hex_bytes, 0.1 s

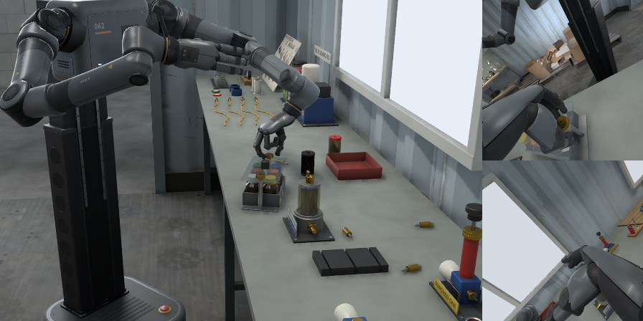R -39 219 1434, 55 22 81, 82 7 -57, 96, tips 17 -13 122, 29 106 123, 6 107 125, -18 107 121. L 91 578 1742, -1 100 1, 94 0 34, 36, tips 17 -22 123, 26 -75 125, 6 -73 124, -13 -41 64. Base. Camera 692, 0 33 94, 100 0 0

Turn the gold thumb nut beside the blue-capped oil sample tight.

800800800800800800000800800800800800800800800800800800800800800800800800800A3A800800800800800800800800800800800800800800800
